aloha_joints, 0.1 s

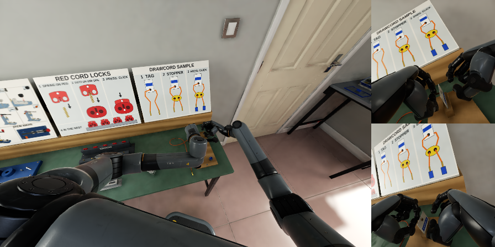R joints 29 14 -25 72 80 -53 5, 596 38 854, -36 77 -53, 91 40 -3, 5, tips 17 31 107, 25 60 108, 6 44 74, -13 40 66. L joints 28 30 -67 96 -21 -85 113, 574 86 852, 40 1 -92, -76 -56 -34, 0, tips 17 -37 107, 24 -50 109, 6 -44 68, -13 -42 61. Torso joints 703. Base. Head 15 49. Camera 126 20 1455, 64 17 -75, 26 -97 0
[0.493, 0.522, -1.163, 1.677, -0.359, -1.488, 1.976, 0.00, 0.017, -0.037, 0.107, 0.024, -0.050, 0.109, 0.006, -0.044, 0.068, -0.013, -0.042, 0.061, 0.506, 0.253, -0.428, 1.250, 1.398, -0.929, 0.093, 0.05, 0.017, 0.031, 0.107, 0.025, 0.060, 0.108, 0.006, 0.044, 0.074, -0.013, 0.040, 0.066, 0.703, 0.000, 0.000, 0.000, 0.260, 0.850]

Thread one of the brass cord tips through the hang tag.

[0.504, 0.500, -1.164, 1.657, -0.359, -1.491, 1.973, 0.00, 0.018, -0.039, 0.106, 0.024, -0.047, 0.107, 0.006, -0.044, 0.068, -0.013, -0.042, 0.060, 0.474, 0.246, -0.450, 1.305, 1.338, -0.897, 0.209, 0.05, 0.017, 0.031, 0.108, 0.025, 0.061, 0.109, 0.006, 0.044, 0.074, -0.013, 0.040, 0.067, 0.703, 0.000, 0.000, 0.000, 0.259, 0.850]
